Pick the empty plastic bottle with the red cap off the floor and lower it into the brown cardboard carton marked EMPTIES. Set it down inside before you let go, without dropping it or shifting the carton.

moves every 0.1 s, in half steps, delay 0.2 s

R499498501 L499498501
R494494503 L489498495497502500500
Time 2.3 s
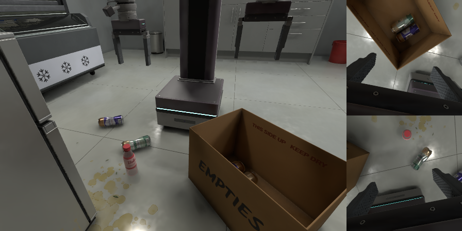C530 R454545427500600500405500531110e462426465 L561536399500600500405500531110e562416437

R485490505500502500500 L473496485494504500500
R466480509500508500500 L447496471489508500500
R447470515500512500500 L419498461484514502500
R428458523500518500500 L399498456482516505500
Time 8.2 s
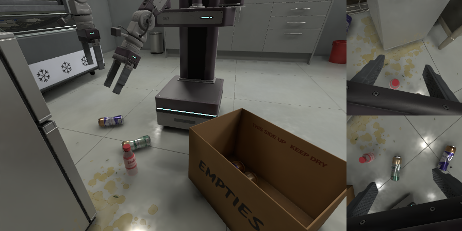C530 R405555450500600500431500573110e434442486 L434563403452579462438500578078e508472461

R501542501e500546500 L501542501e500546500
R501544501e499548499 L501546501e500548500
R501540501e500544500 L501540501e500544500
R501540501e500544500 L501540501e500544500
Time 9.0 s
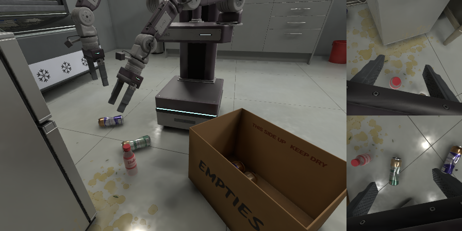C530 R405574450500600500431500573110e434461486 L434583403452579462438500578078e508491461

R501540501e501546499 L500540500e500546500
R500544500e500548497 L500544500e500550500
R500542500e500546497 L501542501e500546500
R501542501e500544497 L501542501e500544500
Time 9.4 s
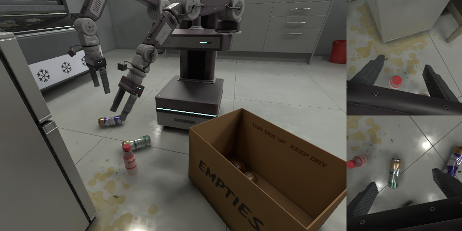C530 R405582450500600500431500573110e434470486 L434591403452579462438500578078e508500461

R503536500e501540499 L501536501e500542500
R503536500e501542499 L501536501e500542500
R500540500e500544500 L503540500e500544500
R500540500e500544500 L501540499e500546500
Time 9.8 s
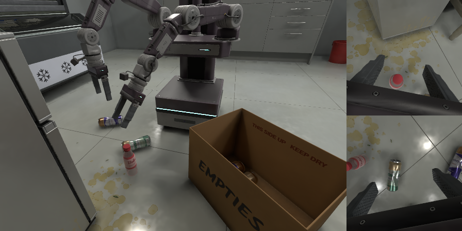C530 R405592450500600500431500573110e434479486 L434601403452579462438500578078e508509461

R501540501e500544500 L500540500e500544500
R501542501e501546499 L501540501e500546500
R500544500e499548499 L501544501e500548500
R500542500e499546499 L500542500e500548500
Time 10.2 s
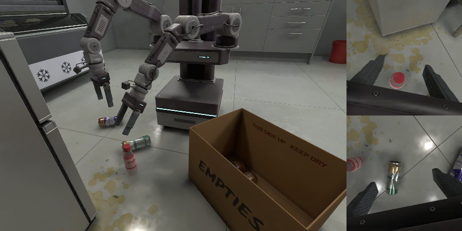C530 R405602450500600500431500573110e434488486 L435610403452579462438500578078e508518461

R501540501e500544500 L500542500e500546500
R501538501e500542500 L501538501e500542500
R500532500e501538501 L501532501e500536500
R500526500e501534501 L500524500e500530500
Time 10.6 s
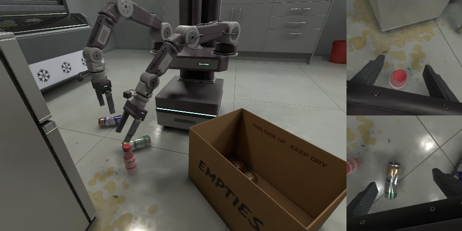C530 R405609450500600500431500573110e434497486 L435618403452579462438500578078e508527461

R500518500e501526501 L500518500e500524500
R501512501e501516499 L501512501
L501506501
hold
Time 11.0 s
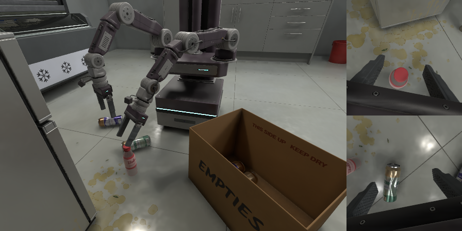C530 R405614450500600500431500573110e435502486 L434623403452579461438500578078e508532461

hold
hold
L501516501
L501536501
L500548500
